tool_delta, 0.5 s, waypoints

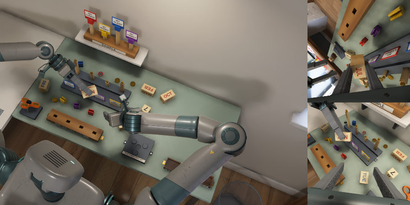R -36 1334 646, -27 80 53, 94 10 32, 90. L -168 1366 761, 68 65 -34, -28 65 71, 35. Base. Camera 2269, 8 88 46, 100 -9 0

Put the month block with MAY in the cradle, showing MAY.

R548460536502513488500 L483453547507499488490 B500500500
